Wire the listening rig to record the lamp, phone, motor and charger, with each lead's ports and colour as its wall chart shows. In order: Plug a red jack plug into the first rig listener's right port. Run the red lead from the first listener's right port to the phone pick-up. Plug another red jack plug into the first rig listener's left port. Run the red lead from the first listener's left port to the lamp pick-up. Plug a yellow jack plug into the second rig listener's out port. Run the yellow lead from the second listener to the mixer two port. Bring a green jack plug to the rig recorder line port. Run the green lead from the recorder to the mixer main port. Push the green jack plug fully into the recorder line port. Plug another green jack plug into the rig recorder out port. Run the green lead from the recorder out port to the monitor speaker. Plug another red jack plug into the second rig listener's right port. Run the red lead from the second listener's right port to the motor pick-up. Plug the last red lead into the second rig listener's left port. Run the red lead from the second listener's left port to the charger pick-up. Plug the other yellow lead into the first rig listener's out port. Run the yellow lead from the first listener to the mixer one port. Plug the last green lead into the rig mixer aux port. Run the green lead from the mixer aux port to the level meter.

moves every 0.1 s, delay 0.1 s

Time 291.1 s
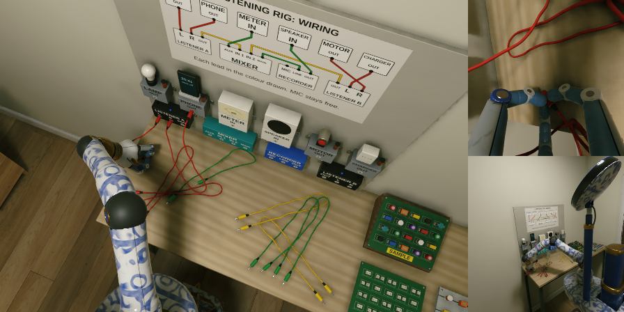C568 R432818378552583521424556468005t500492628i512504633m489504633e440726306

R506503502
Rt500503500i486495491m513495491
Rt500502500i487495491m512495491
Ri487495492m512495492
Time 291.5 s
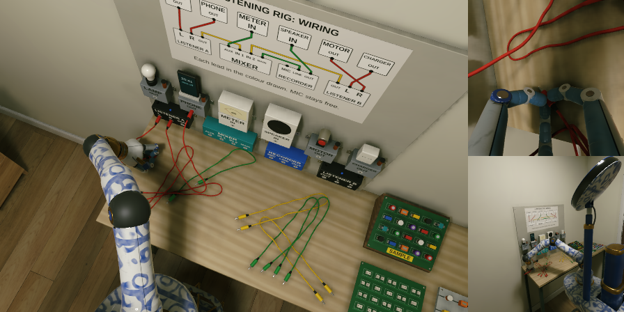C568 R434819379551583521423556468005t500492628i512504633m489505633e441726306

Rt500502500i488496492m511495492
Rt500498501i492498494m507498494
Rt500492503i500503497m499503498
Rt500487504i506506499m494506499
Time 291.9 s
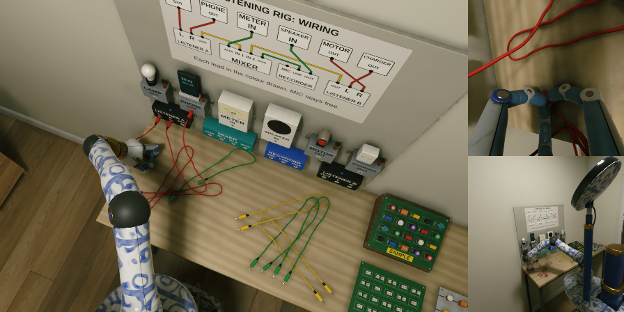C568 R434819379551583521423556468006t500491629i512504633m489504633e441726306

Rt500489503i507507500m493506500
Ri507506500m493505500
Ri503502500m497502500
hold
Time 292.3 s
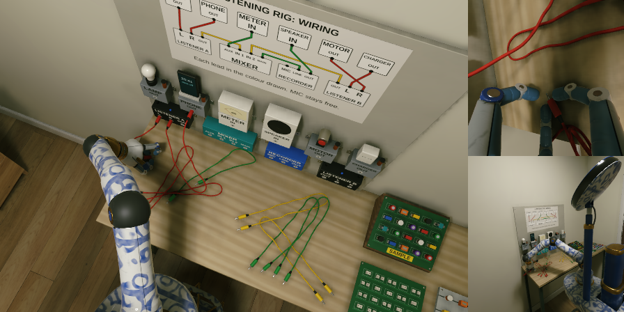C568 R434819379551583521423556468025t500480632i518510632m482510632e441726306

hold
hold
R495499499500506500500
R490499498500512500500
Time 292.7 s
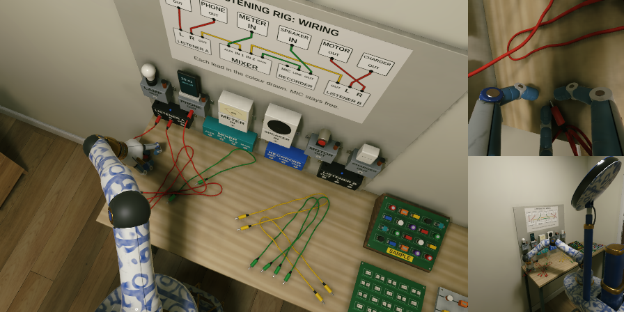C568 R434819379551583521423556468027t500479633i519511632m481511632e441726306

R489499498500514500500
R490499498500513500500
R494499499500508500500m500500501
hold
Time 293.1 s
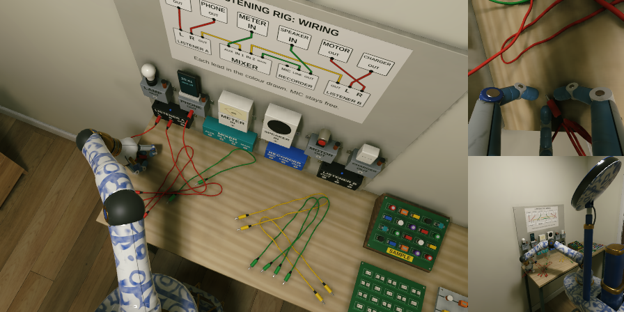C568 R430819377554583511419555483027t500479633i519511632m481511632e436731309

Rm501500501
hold
R500500500
hold
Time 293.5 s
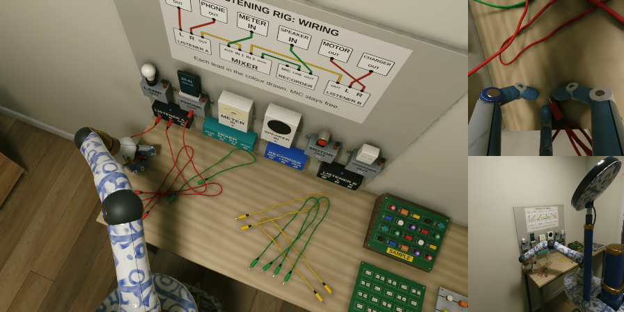C568 R429819377555583510418556485027t500479633i519511632m482511633e435732309

hold
Rm500500499
hold
R500499500
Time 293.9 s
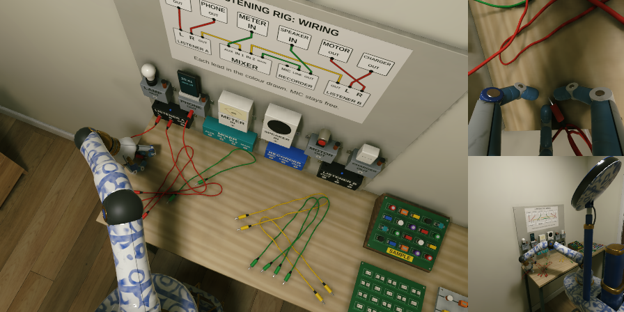C568 R429819377555583510418556485026t500479633i519511632m482511633e435732309

R500495500
R500488500
R501476500
R501469500
